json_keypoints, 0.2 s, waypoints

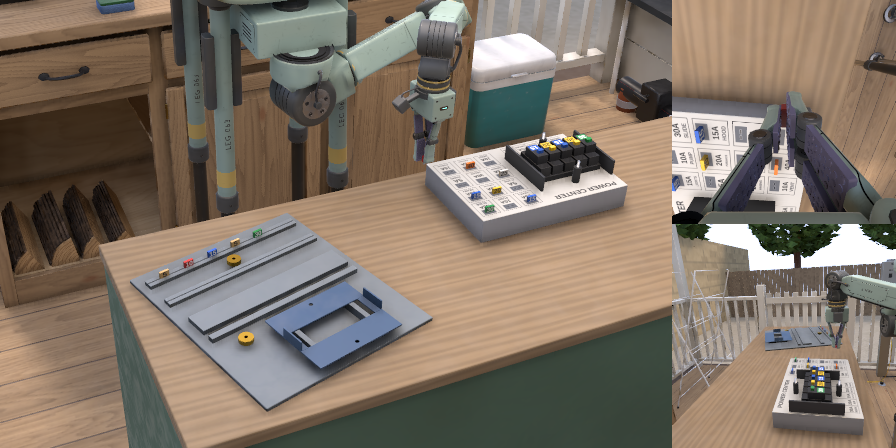R 498 156 973, 0 -1 -100, -100 -8 0, 4. Base. Camera 2031 -745 2005, -75 34 -56, 41 91 2
{"arm": {"points": [497.9, 157.8, 1092.8, 509.6, 157.5, 972.8, 485.5, 155.4, 972.8]}, "base": [0.0, 0.0, 0.000]}

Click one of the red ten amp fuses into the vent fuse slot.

{"arm": {"points": [499.0, 214.1, 1092.8, 509.3, 214.5, 972.8, 489.3, 213.5, 972.8]}, "base": [-0.1, 0.1, 0.000]}
